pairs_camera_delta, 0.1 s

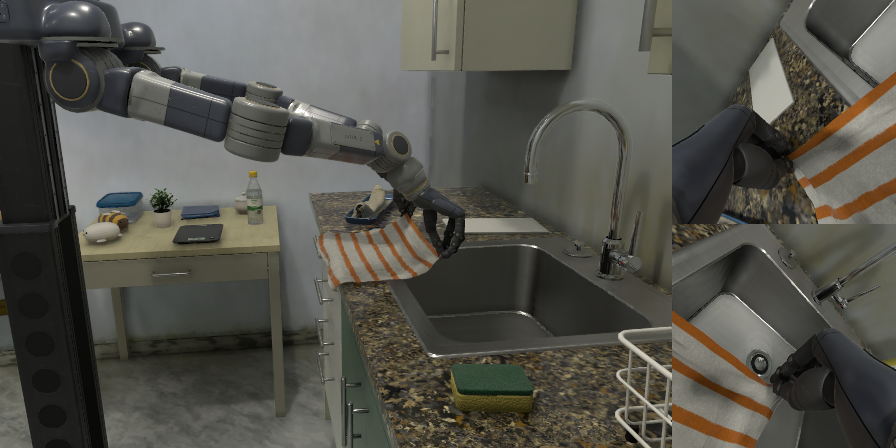R 220 56 1141, 3 99 14, 99 -5 12, 0, tips 15 44 124, 22 51 126, 4 48 125, -12 47 121, -28 49 110. L 180 -27 1426, -2 85 52, -99 5 -12, 0, tips 14 -45 122, 22 -52 126, 2 -49 127, -13 -46 122, -27 -49 109. Base. Camera 1334, -1 -96 -27

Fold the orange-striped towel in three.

R: position x=-11 y=+0 z=-3 rotation rx=+0.7 ry=+0.8 rz=-2.8 thumb thumb_x=+4 thumb_y=+32 thumb_z=-17 index index_x=-4 index_y=-22 index_z=-10 middle middle_x=+0 middle_y=-9 middle_z=-5 little little_x=+0 little_y=+0 little_z=+0 | L: position x=-11 y=+0 z=-1 rotation rx=+0.2 ry=+0.8 rz=-2.8 thumb thumb_x=+6 thumb_y=-28 thumb_z=-16 index index_x=-3 index_y=+22 index_z=-10 middle middle_x=+3 middle_y=+11 middle_z=-7 ring ring_x=+0 ring_y=-1 ring_z=+0 little little_x=+0 little_y=+0 little_z=+0
